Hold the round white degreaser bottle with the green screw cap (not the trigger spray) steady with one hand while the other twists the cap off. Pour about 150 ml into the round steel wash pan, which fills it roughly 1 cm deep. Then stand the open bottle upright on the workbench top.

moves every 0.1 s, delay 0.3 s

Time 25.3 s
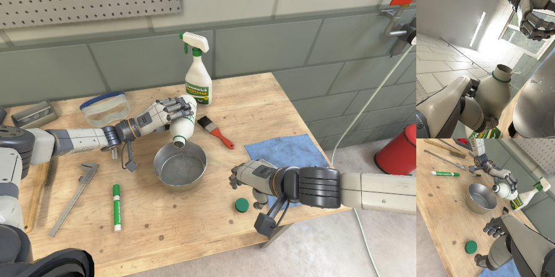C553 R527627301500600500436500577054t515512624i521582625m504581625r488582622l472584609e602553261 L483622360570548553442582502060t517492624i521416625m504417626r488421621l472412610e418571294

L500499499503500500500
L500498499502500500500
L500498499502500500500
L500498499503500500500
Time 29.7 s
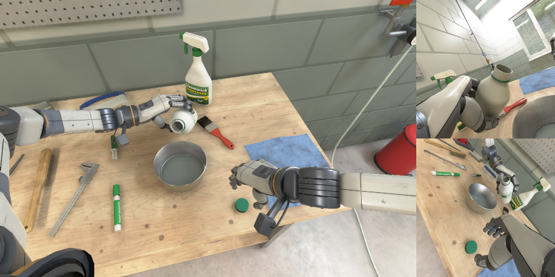C553 R527627301500600500436500577054t515512624i521582625m504581625r488582622l472584609e602553261 L483623359568570522439570463060t517492624i521416625m504416626r488421621l472412610e417564296

L500498500519500499500
L500496500518500499500
L500495500517500499500
L500495499516500499500
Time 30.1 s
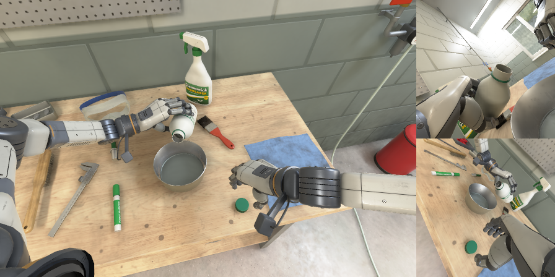C553 R527627301500600500436500577054t515512624i521582625m504581625r488582622l472584609e602553261 L483624359569560541441579484060t517492624i521416625m504417626r488421621l472412610e418568295

L500496498514500499500
L500496498511500499500
L499497498508500500500
L499498499506500500500
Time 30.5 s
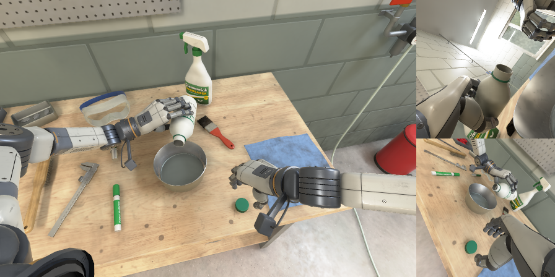C553 R527627301500600500436500577054t515512624i521582625m504581625r488582622l472584609e602553261 L483621360570548554442582503060t517492624i521416625m504417626r488421621l472412610e419571294

L500498499505500500500
L500498499504500499500
L500498499
L500499499502500500500
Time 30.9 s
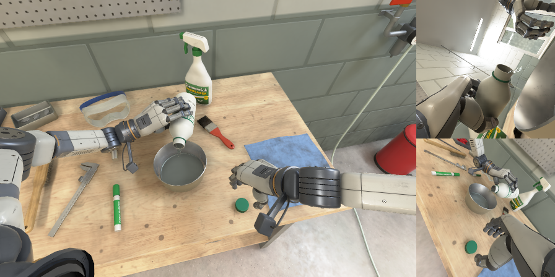C553 R527627301500600500436500577054t515512624i521582625m504581625r488582622l472584609e602553261 L483620359570542558442581511060t517492624i521416625m504417626r488421621l472412610e419572294

L500499499503501500500
L500499499
L501499499501500500500
hold
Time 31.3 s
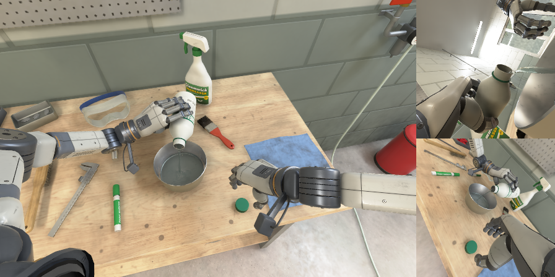C553 R527627301500600500436500577054t515512624i521582625m504581625r488582622l472584609e602553261 L483620359570539560443581515060t517492624i521416625m504417626r488421621l472412610e419573294

L499500500499500500500
L499501501495500500500
L500503502491500501500
L501504503486500501500
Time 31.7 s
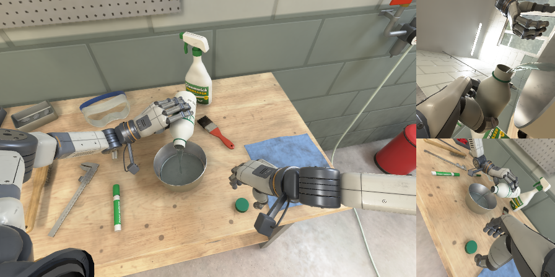C553 R527627301500600500436500577054t515512624i521582625m504581625r488582622l472584609e602553261 L483620359570538560443581515060t517492624i521416625m504417626r488421621l472412610e419573293

L500505503481500501500
L500506502479500501500e499489504
L500505501478500502500e499487505
L500502500478500502500e498487505
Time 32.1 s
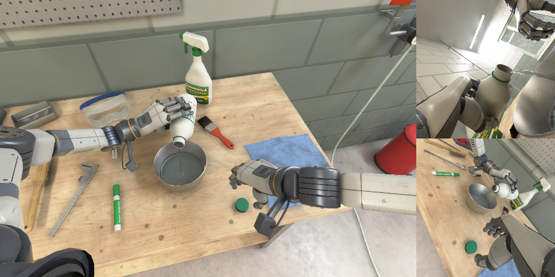C553 R527627301500600500436500577054t515512624i521582625m504581625r488582622l472584609e602553261 L483622360570551551442581499060t517492624i521416625m504417626r488421621l472412610e418571294

L499500500478499501500
L500496500479499501500
L501492501480500501500
L501491501482500501500
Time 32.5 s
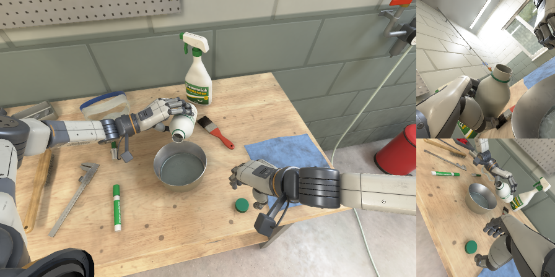C553 R527627301500600500436501577054t515512624i521582625m504581625r488582622l472584609e602553261 L483624359568566531440575472060t517492624i521416625m504416626r488421621l472412610e418566296

L501493500485500501500
L501496500489501500500
L501498500493501500500
L500499500496500500500
